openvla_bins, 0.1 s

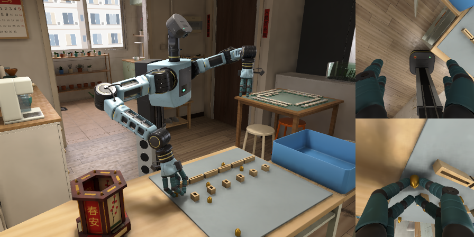R 5 283 1008, 34 94 11, 52 -28 81, 13, tips 19 -15 130, 19 14 131, -19 7 128, -19 -9 128. L 383 -148 1470, 1 95 32, -37 30 -88, 112, tips 19 66 131, 19 -66 131, -19 -66 131, -19 66 131. Base. Camera 620, -1 -95 -32

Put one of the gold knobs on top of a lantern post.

124 113 119 128 131 129 0 128 128 128 128 128 128 128 128 128 128 128 128 128 128 128 128 128 128 255 128 128 128 128 128 128 128 128 128 128 128 128 128 128 128
